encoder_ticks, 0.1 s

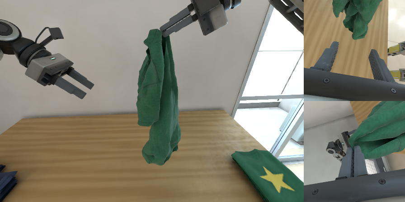R joints 105 41 -61 85 -62 71 -105, 491 -75 554, 30 81 -50, -17 -46 -87, 2. L joints 94 47 -69 76 128 -87 -54, 507 160 398, -1 -74 -67, -100 1 0, 59. Torso joints 448. Base. Head -5 28. Camera 131 -8 549, 88 -8 -47, -9 -100 0
3248,2516,1349,3019,1342,2854,854,2,3119,2577,1258,2908,3500,1060,1436,59,448,0,0,2048,1991,2367

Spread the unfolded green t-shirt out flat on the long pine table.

3246,2498,1350,2962,1403,2893,763,1,3120,2577,1258,2908,3501,1060,1436,59,448,0,0,2048,1991,2367
